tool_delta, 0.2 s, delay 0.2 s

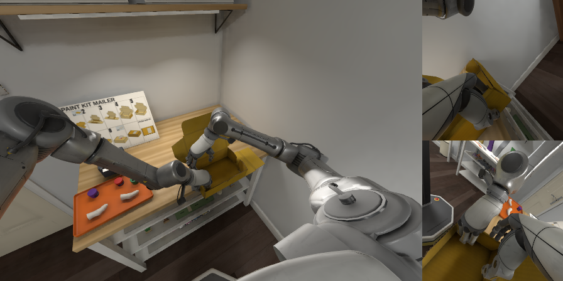R -37 547 436, 6 100 8, -87 9 -49, 63, tips 12 11 134, 25 90 135, 7 91 136, -11 91 131. L -45 633 361, -11 98 18, -93 -3 -38, 3, tips 17 -39 132, 23 -60 134, 5 -57 134, -12 -55 131. Base. Camera 1458, 0 68 74, 100 0 0

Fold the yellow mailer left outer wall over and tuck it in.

R498503514500500498499t500500500i500500500m500499500r500500500 L500500501500500500497t492475489i499513495m501508496r500502499 B500500500
